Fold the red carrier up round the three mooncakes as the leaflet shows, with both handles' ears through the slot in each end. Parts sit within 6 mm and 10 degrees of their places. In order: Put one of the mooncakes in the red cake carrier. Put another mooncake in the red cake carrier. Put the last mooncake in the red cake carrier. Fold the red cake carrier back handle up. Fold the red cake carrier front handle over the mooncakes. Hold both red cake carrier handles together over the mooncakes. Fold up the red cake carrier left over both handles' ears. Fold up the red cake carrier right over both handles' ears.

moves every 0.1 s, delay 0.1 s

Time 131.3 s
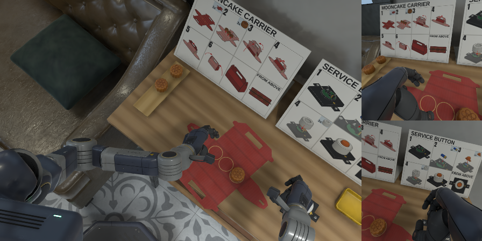C568 R575786312473591532576500565014t518526606i517568607m506544574r490540566l479539559e542765208 L526804352553585498489504401066t515493624i524412626m506412626r490460566l479461559e425790340

L468497537500496500500e474506496
L468498537500496500500e476505495
L468498538500496500500e478504495
L468497538500496500500e480503495
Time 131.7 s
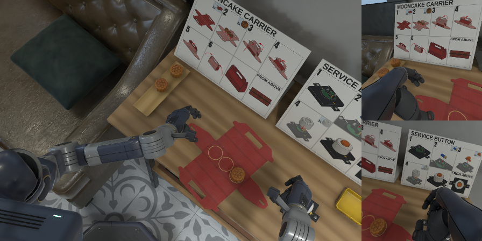C568 R575786312473591532576500565014t518526606i517568607m506544574r490540566l479539559e542765208 L514803367553585500494504400066t515493624i524412626m506412626r490460566l479461559e412793338

L468497537500496500500e483502496
L468497538501496500500e484501497
L468497538500496500500e486500499
L468498537500496500500e487498501
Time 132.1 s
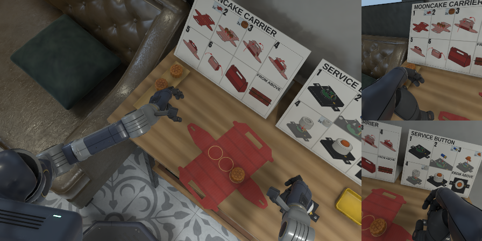C568 R574786312473591532576500565014t518526606i517568607m506544574r490540566l479539559e542765208 L498802386553585504501504400066t515493624i524412626m506412626r490460566l479461559e404795335

L468497537500496500500
L468497537500496500500
L471499536500496500500
L474503533500496500500
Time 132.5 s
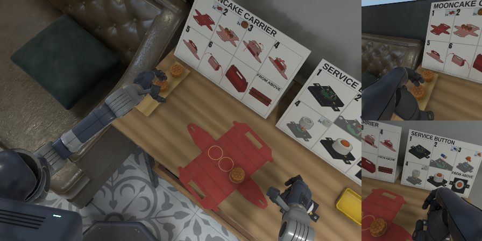C568 R574786312473591532576500565014t518526606i517568607m506544574r490540566l479539559e542765208 L484801403553585507507504400066t515493624i524412626m506412626r490460566l479461559e398794336

L485509522e494497503
L497515510501499500500e498499500
L501511502
hold
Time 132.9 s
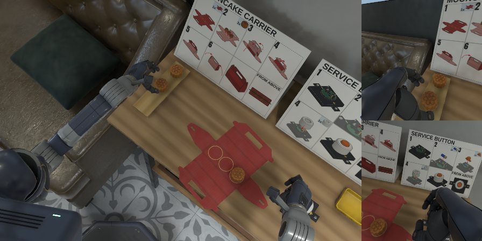C568 R574786312473591532576500565014t518526606i517568607m506544574r490540566l479539559e542765208 L480806412553585508509504401066t515493624i524412626m506412626r490460566l479461559e396793337

hold
hold
L501507501
L503515501
